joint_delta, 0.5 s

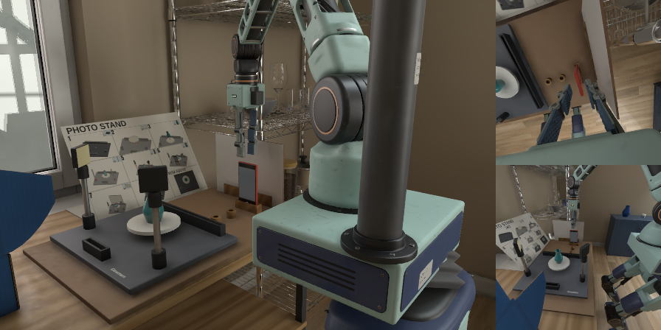R joints 28 32 -2 95 2 53 -30, 485 -255 940, 0 0 -100, -1 -100 0, 33. Torso joints 337. Base. Camera -255 569 1189, 64 -72 -26, -75 -66 -1

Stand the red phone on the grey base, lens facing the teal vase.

R504531502534502434492488
